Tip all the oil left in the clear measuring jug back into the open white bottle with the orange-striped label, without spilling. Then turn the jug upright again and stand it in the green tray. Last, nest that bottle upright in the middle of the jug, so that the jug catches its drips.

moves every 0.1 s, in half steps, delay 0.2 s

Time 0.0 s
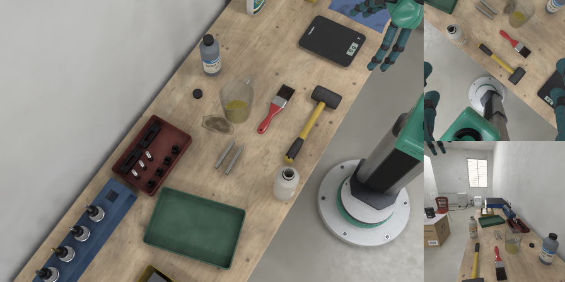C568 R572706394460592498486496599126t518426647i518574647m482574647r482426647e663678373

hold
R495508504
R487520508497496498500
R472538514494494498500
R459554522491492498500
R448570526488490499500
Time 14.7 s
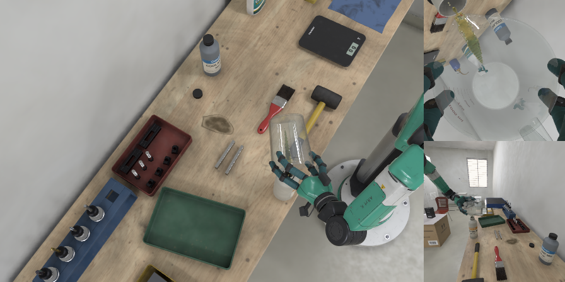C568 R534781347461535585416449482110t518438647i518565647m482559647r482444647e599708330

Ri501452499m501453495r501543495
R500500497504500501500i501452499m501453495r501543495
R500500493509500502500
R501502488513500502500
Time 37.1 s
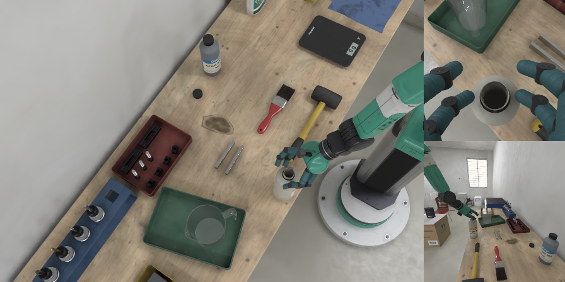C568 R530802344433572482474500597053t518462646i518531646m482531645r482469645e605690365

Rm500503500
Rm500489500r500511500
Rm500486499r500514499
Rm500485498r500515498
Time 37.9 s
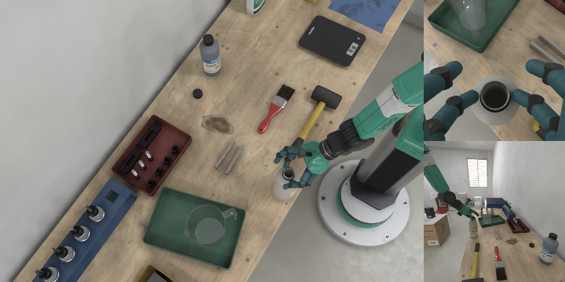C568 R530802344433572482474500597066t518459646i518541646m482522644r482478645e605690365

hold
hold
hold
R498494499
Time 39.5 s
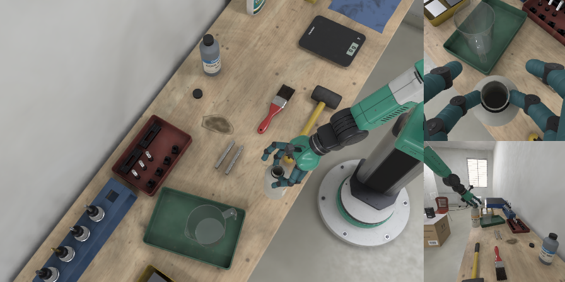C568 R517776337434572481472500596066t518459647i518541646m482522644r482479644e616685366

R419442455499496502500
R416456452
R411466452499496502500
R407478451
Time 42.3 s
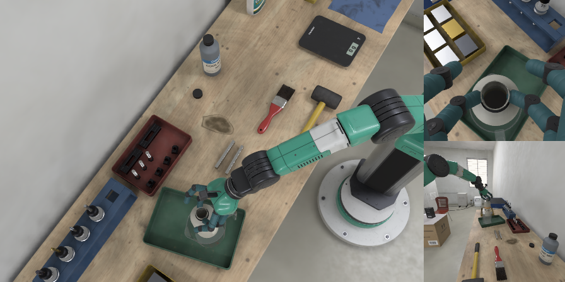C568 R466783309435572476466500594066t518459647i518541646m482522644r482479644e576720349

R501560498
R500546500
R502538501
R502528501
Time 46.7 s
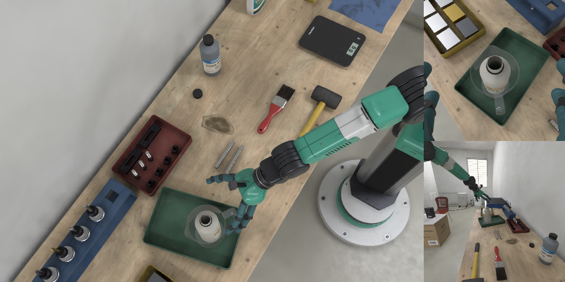C568 R484779316435572476466500594126t518426647i518574646m482574646r482426647e590703354

hold
hold
hold
hold
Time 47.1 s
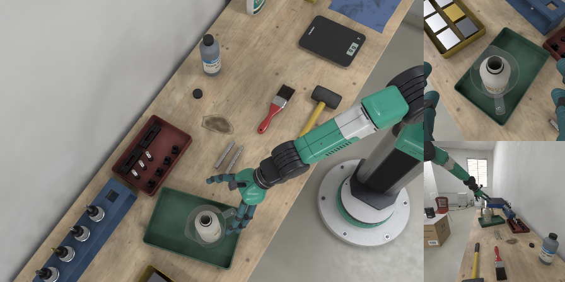C568 R484779316435572476466500594126t518426647i518574646m482574646r482426647e590703354

done
